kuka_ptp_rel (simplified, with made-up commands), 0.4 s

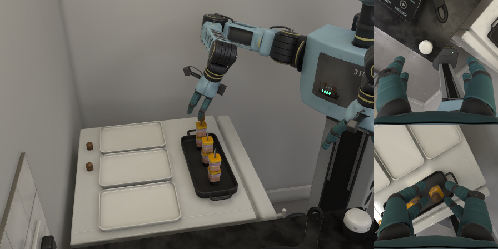R joints 107 85 -97 135 -100 104 23, 369 -358 164, 15 -31 -94, -91 -42 0, 33, tips 19 -25 131, 19 25 131, -19 25 131, -19 -24 131. L joints 119 47 -89 109 -64 104 -25, 399 164 284, 0 0 -100, 0 -100 0, 112, tips 19 66 131, 19 -66 131, -19 -66 131, -19 66 131. Torso joints 684. Base. Camera 1164 384 837, -59 -59 -56, -70 71 -1

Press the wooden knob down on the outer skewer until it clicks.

R: PTP_REL {A1 -0.54, A2 -4.38, A3 0.69, A4 -4.27, A5 0.42, A6 -0.12, A7 0.13}
R: GRIP(32.9)
L: PTP_REL {A1 -0.01, A2 -0.03, A3 -0.01, A4 -0.05, A5 -0.01, A6 0.00, A7 -0.02}
